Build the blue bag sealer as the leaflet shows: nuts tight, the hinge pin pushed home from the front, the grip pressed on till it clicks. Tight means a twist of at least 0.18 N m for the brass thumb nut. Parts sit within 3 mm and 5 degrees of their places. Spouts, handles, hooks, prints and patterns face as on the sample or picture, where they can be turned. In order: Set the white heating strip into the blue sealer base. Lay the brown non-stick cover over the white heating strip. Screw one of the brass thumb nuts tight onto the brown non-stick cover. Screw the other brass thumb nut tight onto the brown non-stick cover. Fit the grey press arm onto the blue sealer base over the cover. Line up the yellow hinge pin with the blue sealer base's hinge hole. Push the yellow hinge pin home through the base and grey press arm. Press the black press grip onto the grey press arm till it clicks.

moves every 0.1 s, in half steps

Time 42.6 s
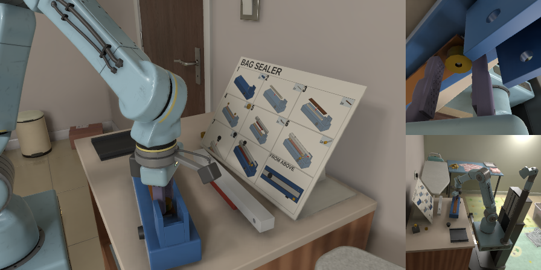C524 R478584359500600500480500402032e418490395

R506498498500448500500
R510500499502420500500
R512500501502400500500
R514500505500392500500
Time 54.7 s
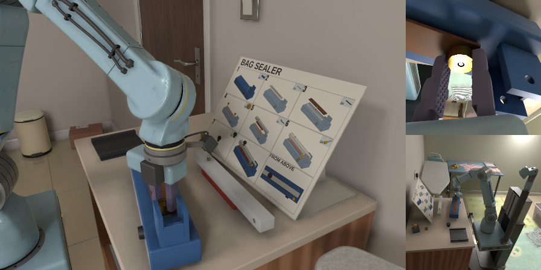C524 R481584361500600500573500432024e418490389

R491500491500610502500
R488500493500610502500
R488500495500608502500
R488500497498606502500
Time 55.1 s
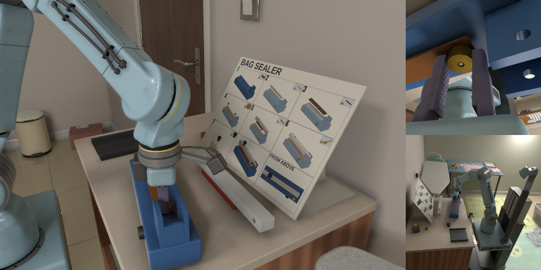C524 R479584360500600500500500400024e418490393

R490500499498576500500
R496500500500532500500
hold
hold
R498500498500500500510
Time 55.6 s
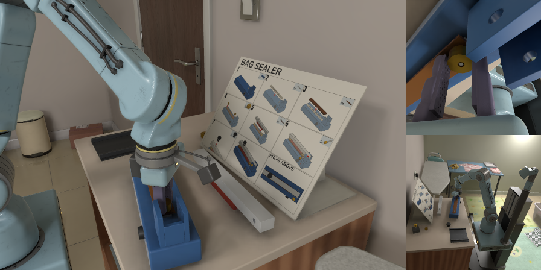C524 R478584360500600500476500403024e418490395

R498500496500494500508
R502500496500470500500
R508500497500444500500
R510500499500418500500
